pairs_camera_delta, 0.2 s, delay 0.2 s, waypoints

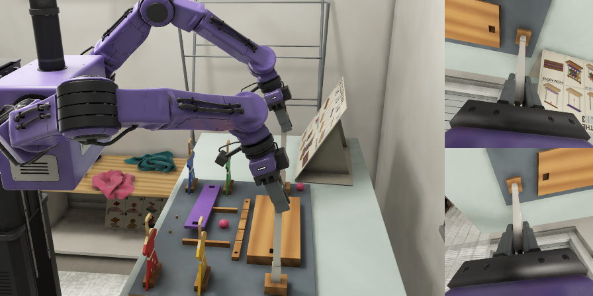R 126 116 1063, 39 87 30, 14 -37 92, 19. L 193 -67 1513, 38 87 30, 13 -37 92, 19. Base. Camera 740, -1 -93 -37

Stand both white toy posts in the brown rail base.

R: position x=+0 y=-24 z=-7 rotation rx=+0.0 ry=+0.0 rz=-0.1 grip=-19 | L: position x=-1 y=-22 z=-11 rotation rx=+0.0 ry=-0.2 rz=-0.2 grip=-19 | base forward=+0 left=+0 turn_left=+0.0
